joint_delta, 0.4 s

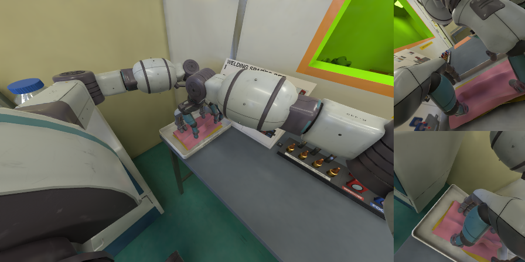R joints 120 -11 -92 90 83 -67 8, 480 408 47, 2 -25 -97, -6 97 -25, 71, tips 21 12 153, 30 104 155, 5 103 154. L joints 79 76 -49 96 130 -73 -78, 628 415 48, 2 -24 -97, -7 97 -24, 70, tips 21 -12 153, 30 -103 154, 5 -103 154. Torso joints 333. Base. Head 48 45. Camera 219 61 485, 47 53 -71, 74 -67 0

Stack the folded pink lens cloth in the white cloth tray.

R499496500497499500500500t500500500i500500500m500500500 L499502501497502497496499t500500499i500500500m500500500 B500500500
